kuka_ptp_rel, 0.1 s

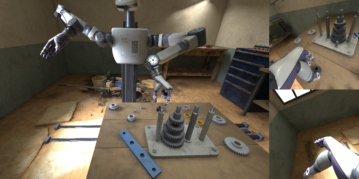R joints 24 123 -17 144 -113 80 3, 396 -458 267, 78 -8 -62, -31 -91 -27, 96, tips 15 -12 123, 21 106 124, 4 106 125, -13 107 122, -28 104 102. L joints 101 32 -119 110 51 -81 150, 586 156 58, 30 -20 -93, -56 -83 0, 26, tips 15 -19 125, 15 -75 125, 6 -43 75, -10 -40 66, -21 -39 59. Torso joints 603. Base. Camera 1124 -23 386, -90 6 -43, 5 100 3

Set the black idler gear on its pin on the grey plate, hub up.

R: PTP_REL {A1 0.09, A2 0.02, A3 -0.12, A4 0.00, A5 -0.02, A6 -0.06, A7 -0.03}
L: PTP_REL {A1 -0.15, A2 -0.18, A3 0.01, A4 -0.15, A5 0.01, A6 -0.15, A7 0.25}
L: GRIP(26.1)
